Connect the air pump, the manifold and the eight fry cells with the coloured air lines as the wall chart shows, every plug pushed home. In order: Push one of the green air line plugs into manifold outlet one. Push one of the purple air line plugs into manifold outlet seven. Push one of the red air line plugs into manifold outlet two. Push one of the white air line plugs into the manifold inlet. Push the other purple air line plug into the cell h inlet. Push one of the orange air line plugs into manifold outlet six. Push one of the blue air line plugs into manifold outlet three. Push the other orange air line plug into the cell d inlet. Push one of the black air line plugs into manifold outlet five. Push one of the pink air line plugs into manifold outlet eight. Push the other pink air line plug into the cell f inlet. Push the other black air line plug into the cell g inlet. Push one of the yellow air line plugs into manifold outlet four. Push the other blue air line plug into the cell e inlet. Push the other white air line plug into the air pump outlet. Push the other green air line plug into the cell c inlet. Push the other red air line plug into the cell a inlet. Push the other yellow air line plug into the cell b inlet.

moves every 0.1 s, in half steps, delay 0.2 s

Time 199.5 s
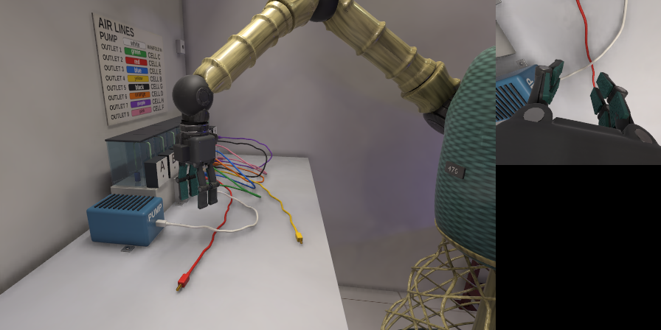C517 R473566400500600501577500437060e551445469

R502526399498464501500
R503524404498466501500
R502520418500470500500
R501514439500476500500e486534467
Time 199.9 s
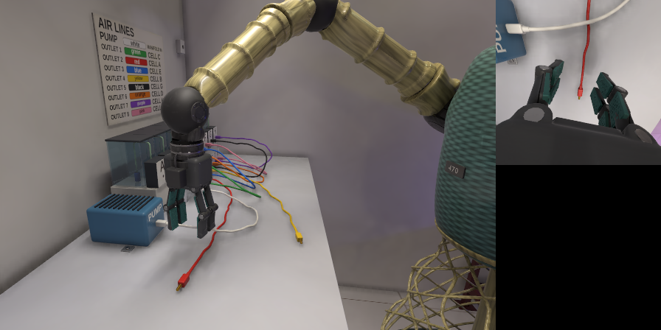C517 R473572377500600501593500463060e545454455

R502508467498486501500
R501502492
hold
hold
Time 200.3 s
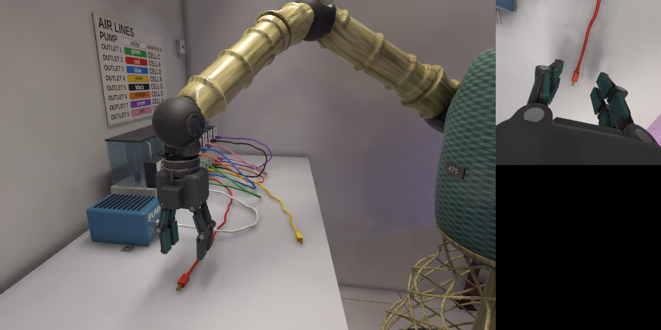C517 R474575366500600500597500477060e542461447

R500524500500500500467
R498546501
R497560500
R496558498
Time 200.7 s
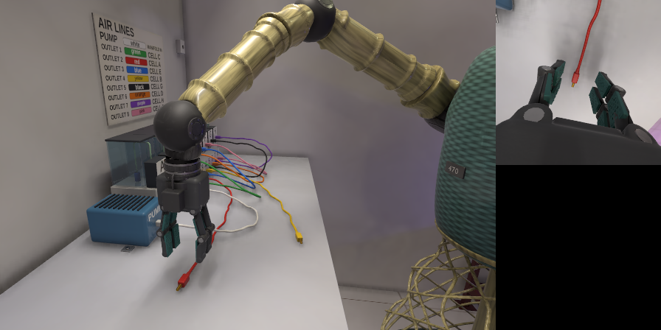C517 R474578366500600500597500477046e542461447

R500548500
R500532500
R500516500
hold
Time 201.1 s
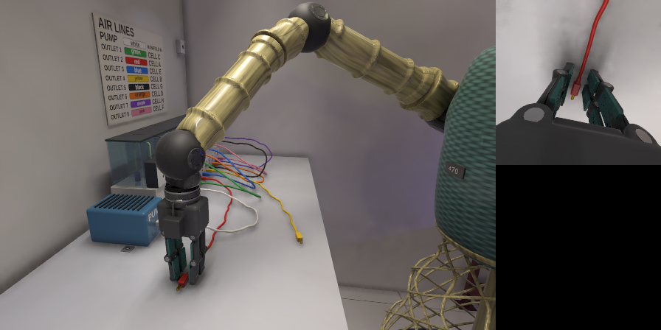C517 R473590366500600500597500477027e539468444

R502504499500500500473
hold
hold
R500504500
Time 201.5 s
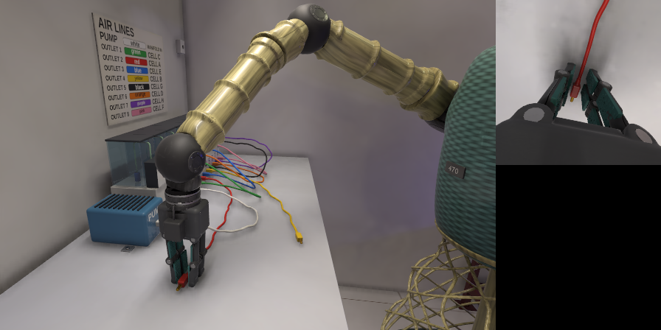C517 R473591366500600500597500477015e539469444

hold
hold
R503478500
R508454504e511470517
R534440516
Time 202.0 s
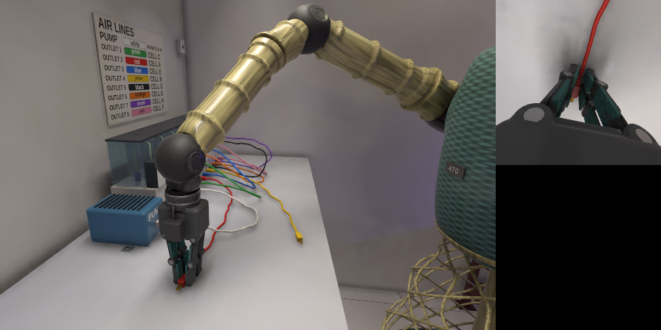C517 R473591366500600500597500477013e539469444

R561448533
R580464543
R588482549500502497500
R587490555500512497500e537440542
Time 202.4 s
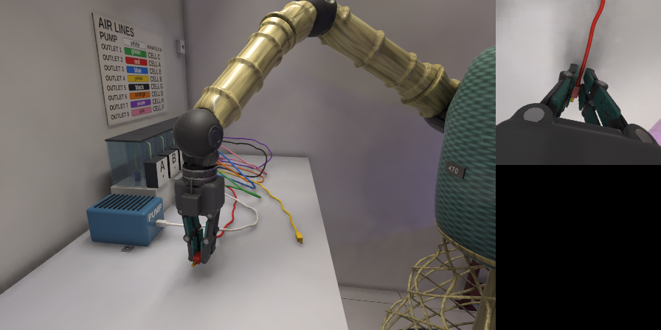C517 R482579371499600500597501477013e544458450

R581490560500524497500e540440539
R572486570500532497500e545440538
R557482580502538499500e546442540
R540480592502546499500
